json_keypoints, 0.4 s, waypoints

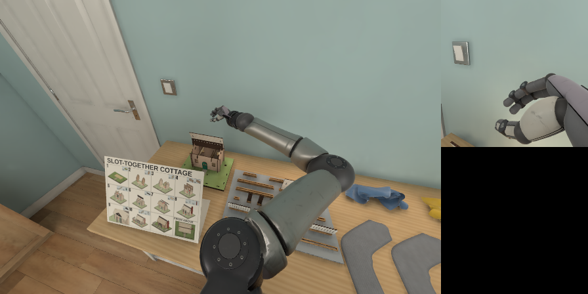R 270 -665 341, 83 -10 -55, 10 -94 31, 17, tips 12 24 104, 20 54 105, 5 54 105, -8 34 55. Base. Head -75 40. Camera 71 -85 676, 20 -74 -64, -96 -27 0
{"arm": {"points": [171.0, -653.5, 407.4, 268.4, -647.6, 335.2, 272.1, -683.0, 346.9], "thumb": [12.4, 24.3, 104.5], "index": [20.0, 54.3, 105.1], "middle": [5.2, 54.3, 105.4], "ring": [-8.4, 33.8, 55.4]}, "base": [0.0, 0.0, 0.000], "head": [-1.301, 0.698]}

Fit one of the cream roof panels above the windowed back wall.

{"arm": {"points": [146.1, -663.4, 352.8, 256.3, -646.5, 304.7, 260.3, -682.2, 316.0], "thumb": [12.1, 24.1, 104.4], "index": [20.0, 54.0, 105.1], "middle": [5.3, 54.4, 105.4], "ring": [-8.4, 33.8, 55.5]}, "head": [-1.299, 0.699]}
